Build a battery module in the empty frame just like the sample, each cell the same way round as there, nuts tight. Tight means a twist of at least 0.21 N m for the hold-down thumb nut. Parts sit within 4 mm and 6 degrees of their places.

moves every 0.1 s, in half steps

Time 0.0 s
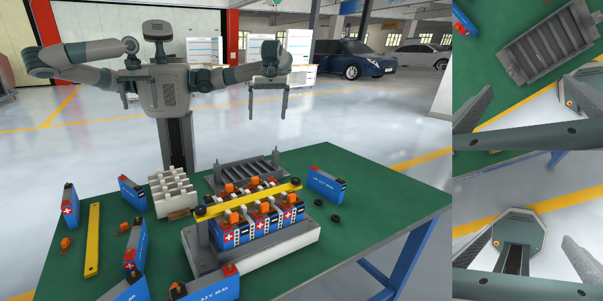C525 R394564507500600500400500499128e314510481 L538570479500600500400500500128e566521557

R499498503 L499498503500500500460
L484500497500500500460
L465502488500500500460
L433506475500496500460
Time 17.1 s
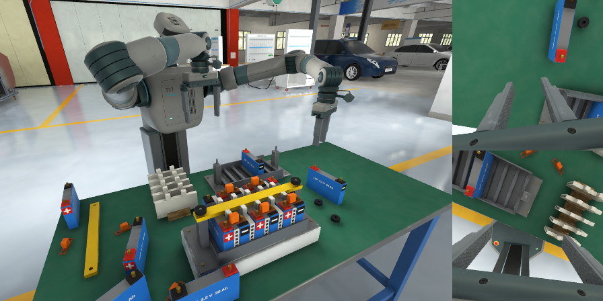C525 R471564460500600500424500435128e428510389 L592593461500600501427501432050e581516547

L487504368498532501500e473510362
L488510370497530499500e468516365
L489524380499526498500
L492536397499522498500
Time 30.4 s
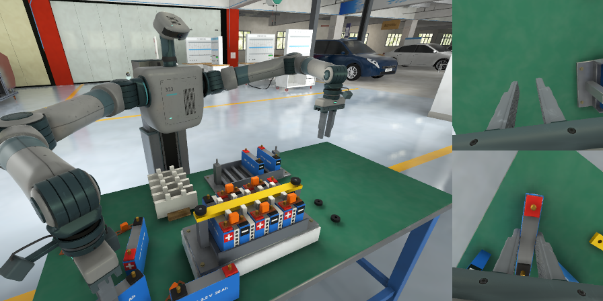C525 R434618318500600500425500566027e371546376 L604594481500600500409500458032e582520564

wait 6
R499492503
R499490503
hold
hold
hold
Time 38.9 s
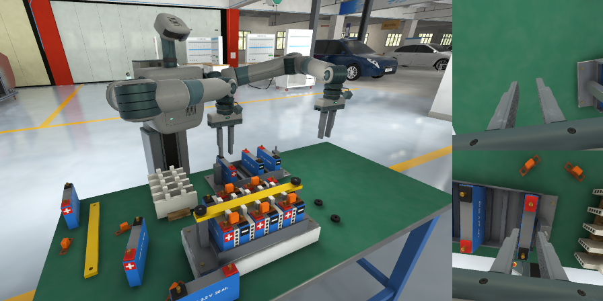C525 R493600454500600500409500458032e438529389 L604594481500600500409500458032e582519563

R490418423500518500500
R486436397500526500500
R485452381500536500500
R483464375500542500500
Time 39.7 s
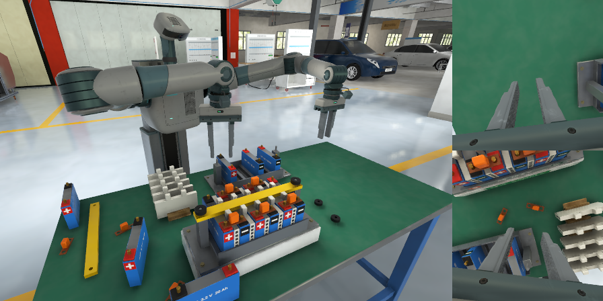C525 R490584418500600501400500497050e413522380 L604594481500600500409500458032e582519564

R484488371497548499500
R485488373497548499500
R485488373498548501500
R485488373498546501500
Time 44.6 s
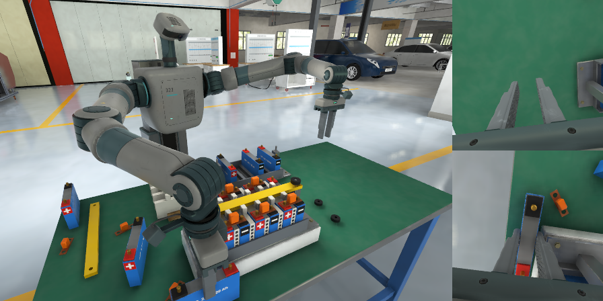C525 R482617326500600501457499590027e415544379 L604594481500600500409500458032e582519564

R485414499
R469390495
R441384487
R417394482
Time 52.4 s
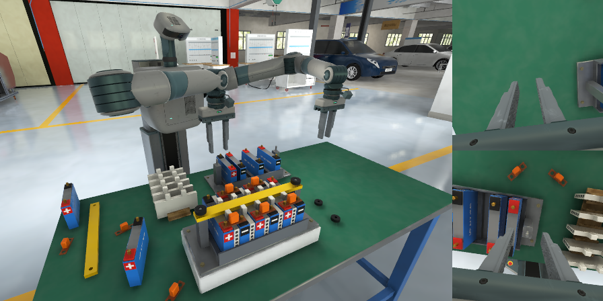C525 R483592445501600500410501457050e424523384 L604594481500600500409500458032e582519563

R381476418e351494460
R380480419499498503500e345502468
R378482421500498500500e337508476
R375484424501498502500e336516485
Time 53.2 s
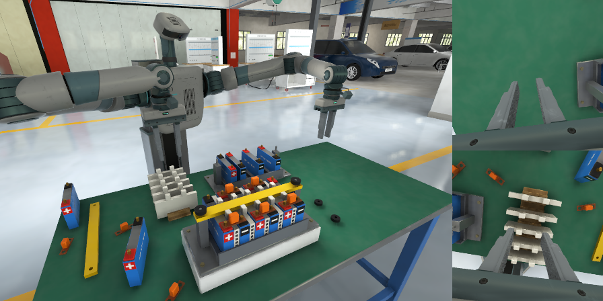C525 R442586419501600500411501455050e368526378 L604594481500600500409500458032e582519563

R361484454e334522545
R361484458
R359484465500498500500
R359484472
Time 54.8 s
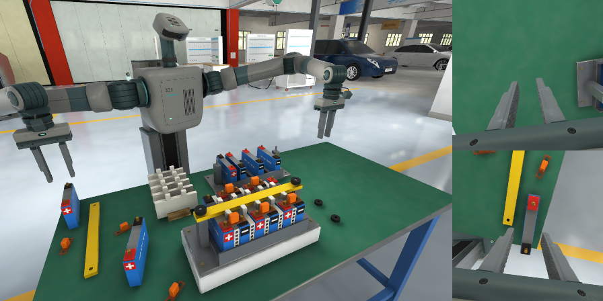C525 R357598405501600501413501450050e285545447 L604594481500600500409500458032e582520563

R492540501
hold
hold
hold
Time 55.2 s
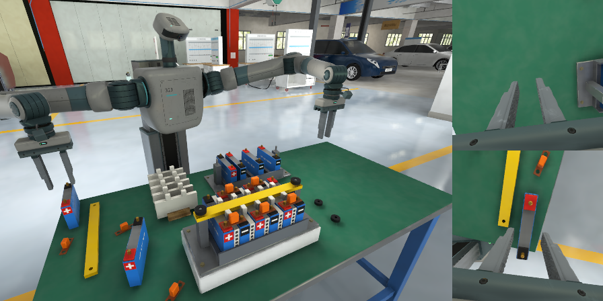C525 R356603405500600500413501450050e284545450 L604594481500600500409500458032e582520563

hold
hold
R501498502
R503498503
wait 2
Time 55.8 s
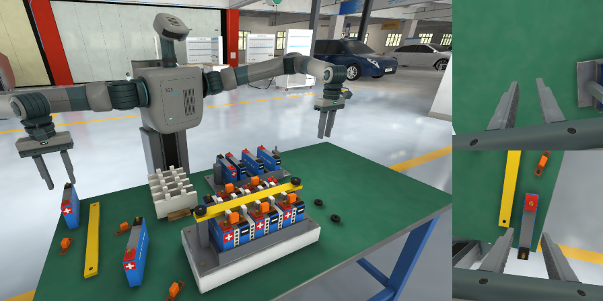C525 R356603405500600500413500450050e284545449 L604594481500600500409500458032e582520563

hold
hold
R501520502
R501542502498498501500
R499564504
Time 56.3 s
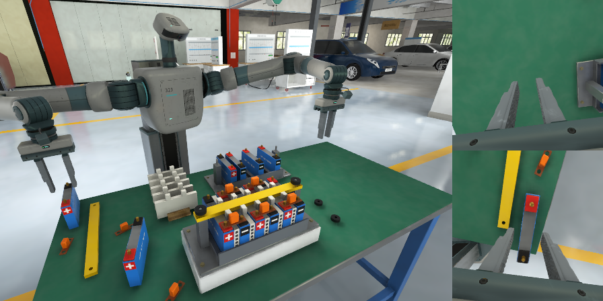C525 R357606405500600500413500450050e284544449 L604594481500600500409500458032e582520563

R499570504e501504497 Le501500497
R499560504500500500500
R501544502
R501526502
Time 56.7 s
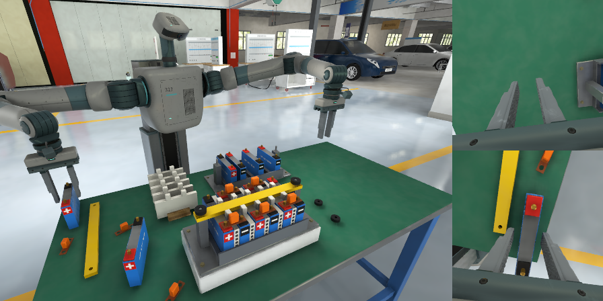C525 R357617405500600500413500450050e284545450 L604594481500600500409500458032e582519563

R499512503500500500460
R499502503500500500460
R499496503500500500467
hold
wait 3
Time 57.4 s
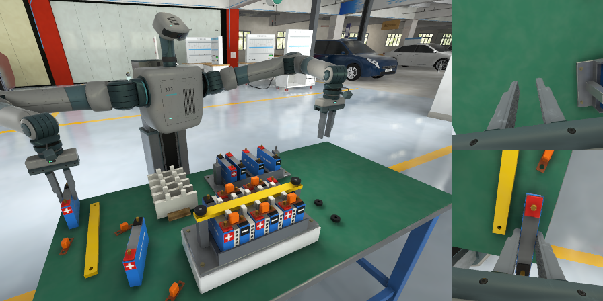C525 R357618405500600500413500450027e284545450 L604594481500600500409500458032e582519563

hold
R499494503
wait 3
R501472504
R503446503
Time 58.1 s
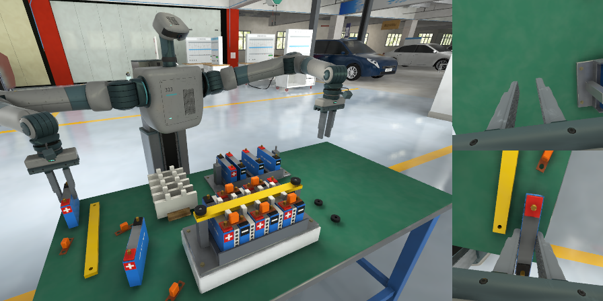C525 R357616405500600500413500450027e284545450 L604594481500600500409500458032e582519563

R515412501e508504479
R532390500
R560380498
R585388496
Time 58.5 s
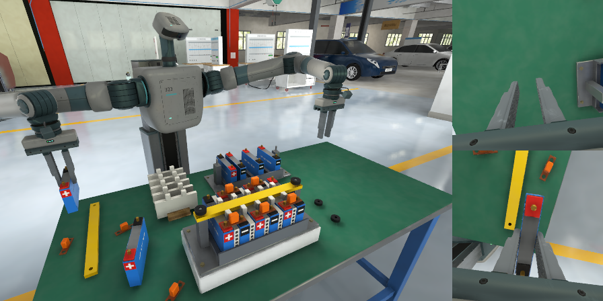C525 R363599405500600500413500450027e286544444 L604593481500600500409500458032e582519563

R607408493500502500500
R622428493
R632448493
R637460494499502498500
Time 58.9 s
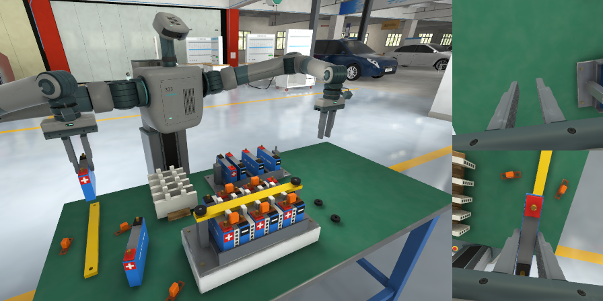C525 R380589404499600500413500451027e300541419 L604594481500600500409500458032e582519563

R639470495
R641476495499502498500
R642484499
R643486501500502500500e653478394
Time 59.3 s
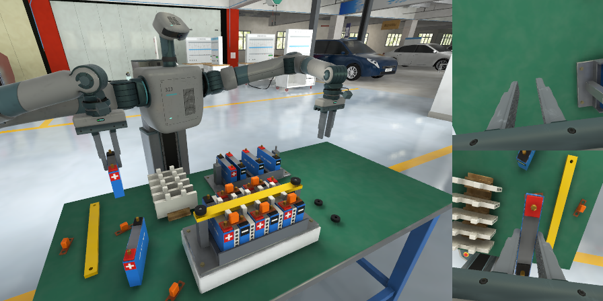C525 R404585402500600500412500452027e322538396 L604594481500600500409500458032e582519563

R642488509
R641486516497502499500
R638486525499502498500
R638486531499502498500
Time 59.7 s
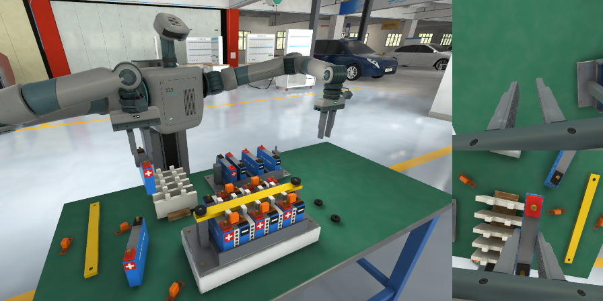C525 R428584404499600500412499453027e349535382 L604594481500600500409500458032e582520563

R635486541
R633486548499502498500e662480469
R628486558499502498500e658474481
R626486565e657472492
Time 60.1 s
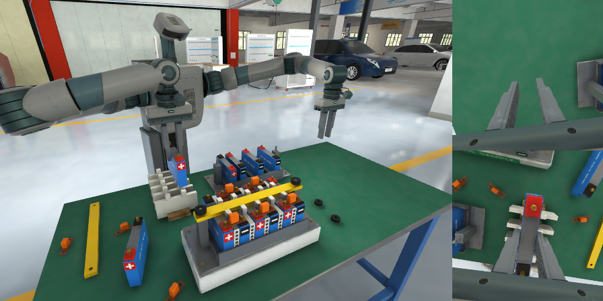C525 R454582413499600500411500454027e376531376 L604594481500600500409500458032e582519563

R620486573499502498500e656478501
R616486581e655478511
R610486587500502500500e651482519
R605488592500502500500e648480528
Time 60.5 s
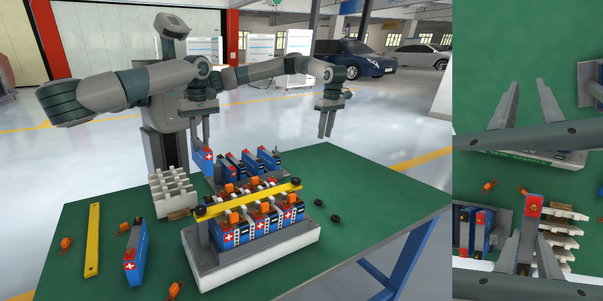C525 R474581426499600500411499455027e403527377 L604594481500600500409500458032e582519564

R602488597e642478537
R599490601499502498500
R597492601501502497500
R597496601501502497500
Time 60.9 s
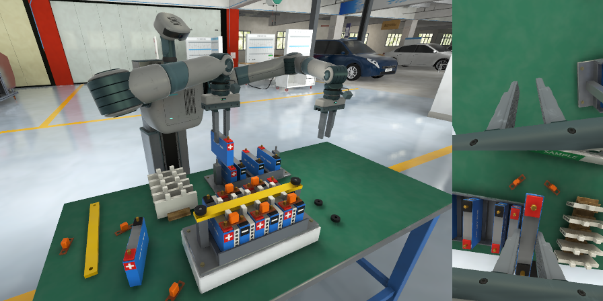C525 R491580443499600500410499457027e427524385 L604594481500600500409500458032e582519564

R597502599
R594512598499502498500
R587528590
R573544577e588520560
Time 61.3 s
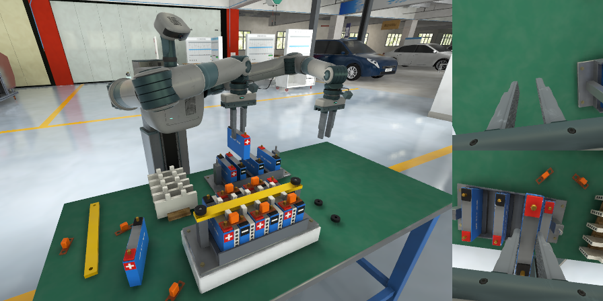C525 R506583458499600500410499457027e448524396 L604594481500600500409500458032e582519564

R548566552e558536538
R523582526
R507578508
R498562501
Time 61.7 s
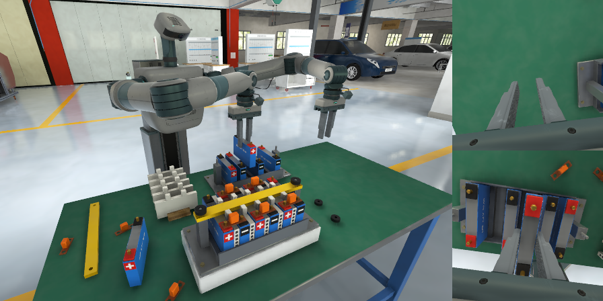C525 R513597465500600500409500458027e456531401 L604594481500600500409500458032e582519563

R496534499
hold
hold
hold
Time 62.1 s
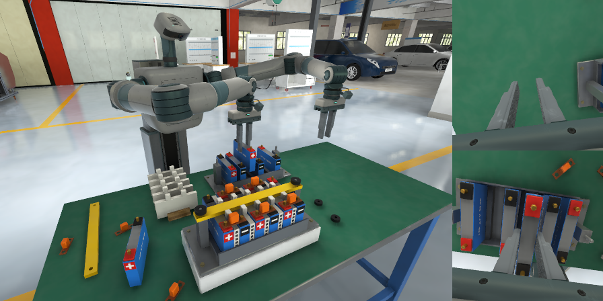C525 R512600465500600500409500457027e456534401 L604594481500600500409500458032e582519564

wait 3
R497496499
R495496497
hold
hold
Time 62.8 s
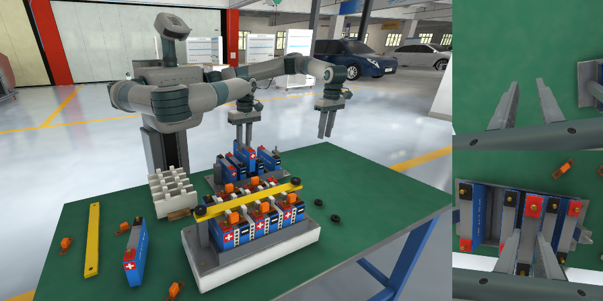C525 R512601464500600500409500458027e455534401 L604594481500600500409500458032e582519564

hold
hold
R498506501
R500516500
R500522500
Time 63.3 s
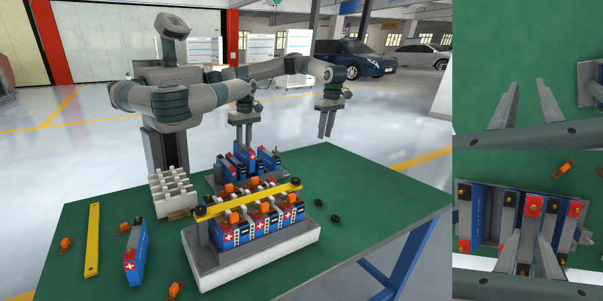C525 R512602464500600500409500458027e456535401 L604594481500600500409500458032e582519564

R498520501
R496518501
R496518501500502500500
R498524501
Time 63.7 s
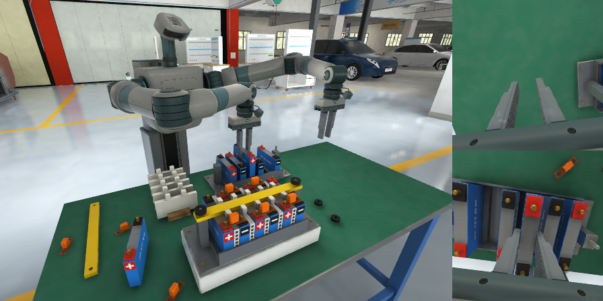C525 R513606464500600500409500458027e456538401 L604594481500600500409500458032e582519564

R498532501
R496536499
R496534499
R496526499
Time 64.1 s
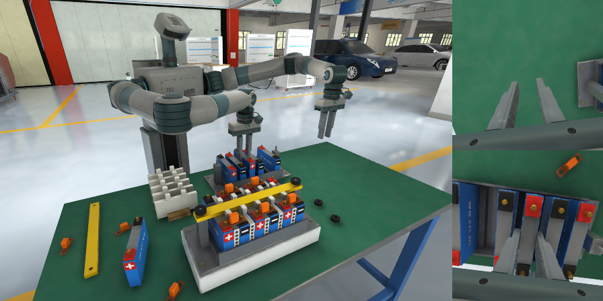C525 R513613464500600500409500458027e456542401 L604594481500600500409500458032e582519564

R496518501
hold
R498500501
hold
hold
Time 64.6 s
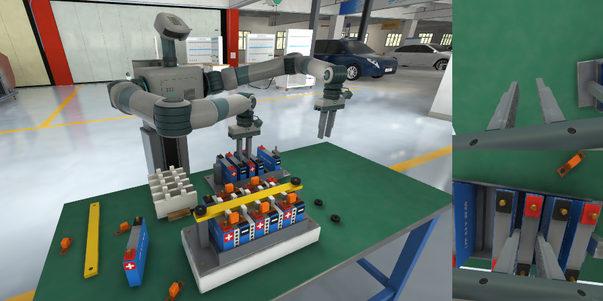C525 R512616464500600500409500458027e456544401 L604594481500600500409500458032e582519564

R498500501500500500510
R498494501500500500505
R496476501
R496454499
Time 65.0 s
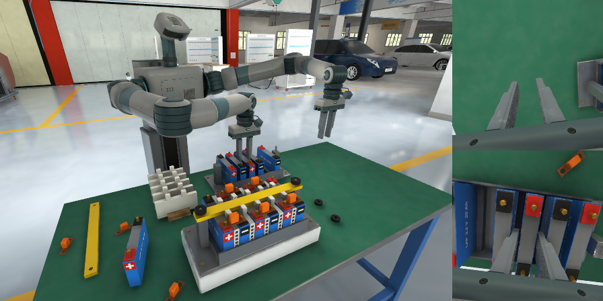C525 R513615464500600500409500458032e456543401 L604594481500600500409500458032e582519563

R491426492
R484410482
R465410457
R441426428500502500518
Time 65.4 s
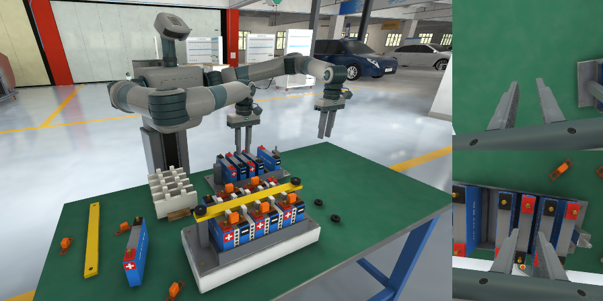C525 R511602461500600500409500458032e453535399 L604594481500600500409500458032e582519563

R423446405500506500500
R415460393500508500500
R412474388500508500500e376488435
R412482388501508502500
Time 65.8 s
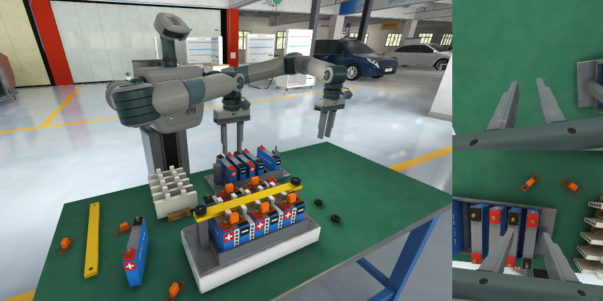C525 R498594444501600500408501462050e434531387 L604594481500600500409500458032e582519563

R410488388501508502500
R409492386501508502500
R408494384500508500500
R408494384498510501500
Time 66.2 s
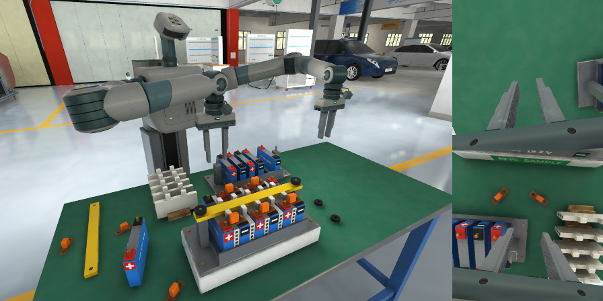C525 R483592424500600501406501466050e411532378 L604594481500600500409500458032e582519564

R409496386498510501500e367504479
R409496386498508501500
R409496386498508501500
R410494384498508501500
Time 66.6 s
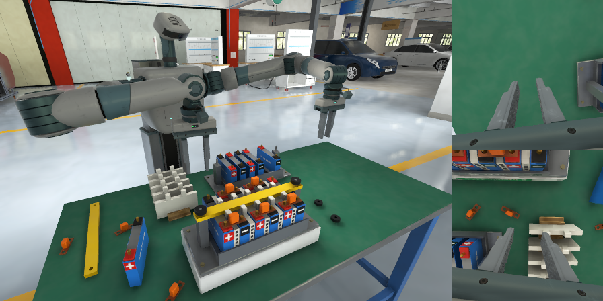C525 R468592405501600500404501471050e388533376 L604594481500600500409500458032e582520564

R410496384499508503500
R410498384501508502500
R409500386500508500500e399510513
R409504386498510501500e411504516
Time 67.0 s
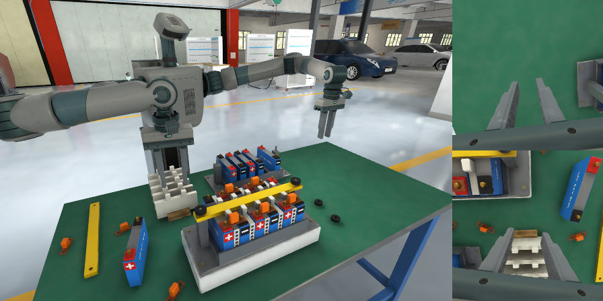C525 R455592387500600501403500475050e369536377 L604594481500600500409500458032e582519564

R410510388498510501500
R412518389498508501500
R418530396498506501500
R427544410498504501500
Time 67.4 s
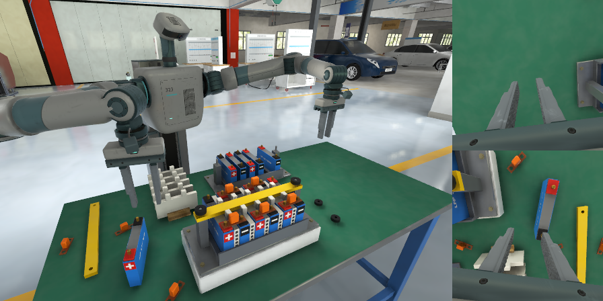C525 R441594368500600501402500480050e355537380 L604594481500600500409500458032e582519564

R448548435
R469546462498502501500
R486530483
hold
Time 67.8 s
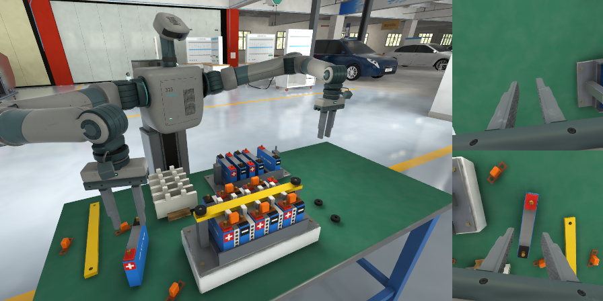C525 R432602357500600500402500481050e350541381 L604594481500600500409500458032e582519563

hold
hold
hold
hold
R501498504
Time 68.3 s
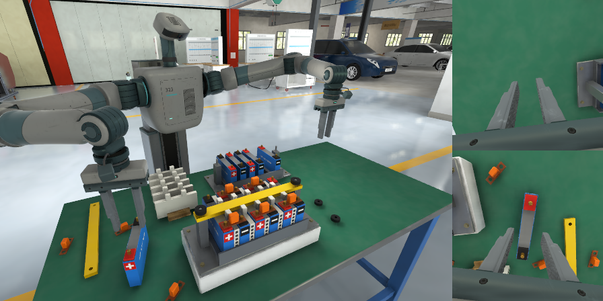C525 R432603357500600500402500482050e350541381 L604594481500600500409500458032e582519563

hold
R501498504
hold
hold
R501520502
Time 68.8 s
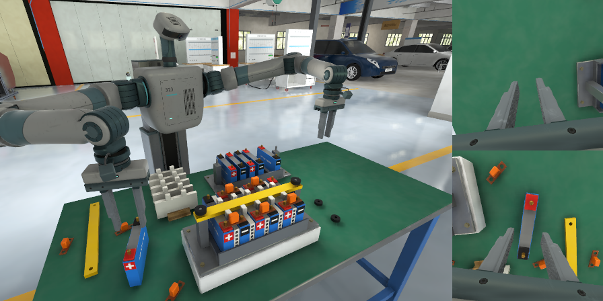C525 R432603357500600500402500482050e350541381 L604594481500600500409500458032e582519563

R501542502
R501562502
R501570502
R501560502
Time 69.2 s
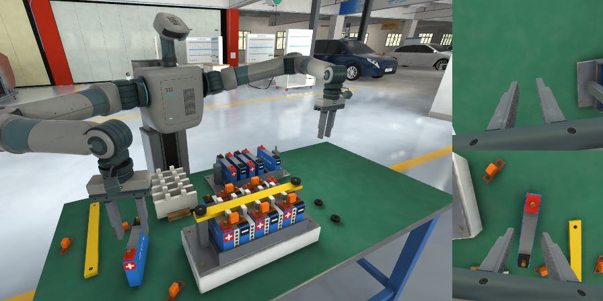C525 R433612357500600500402500482050e351544381 L604594481500600500409500458032e582519563

R500544500
R499524503
R501512502500500500460
R499502503500500500460
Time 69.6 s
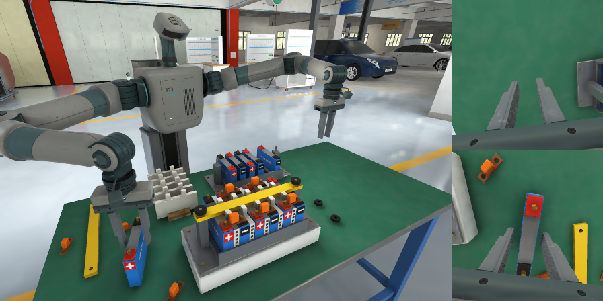C525 R433618357500600500402500482039e351547381 L604594481500600500409500458032e582519563

R498498501500500500461
R498496501e504494499
Re504494499
hold
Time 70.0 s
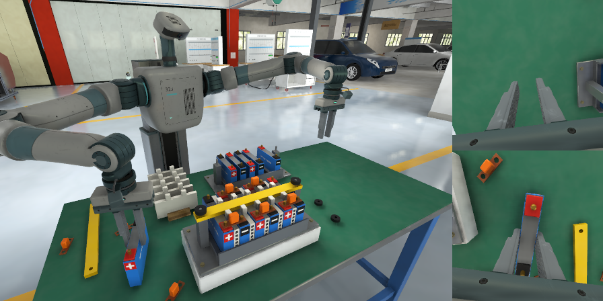C525 R433618357500600500402500482027e351546381 L604593481500600500409500458032e582519563

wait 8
R499494503
hold
hold
R499472503
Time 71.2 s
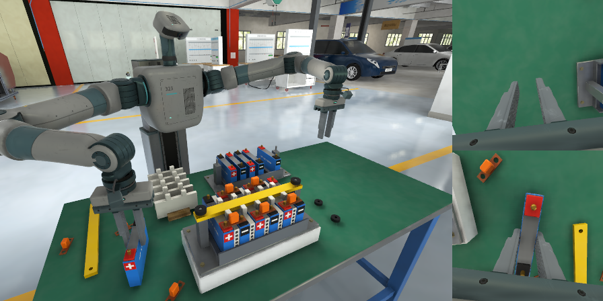C525 R433618357500600500402500482027e351546381 L604594481500600500409500458032e582519563

R502446506
R512412519
R525390538499498498500
R542390564500496500500
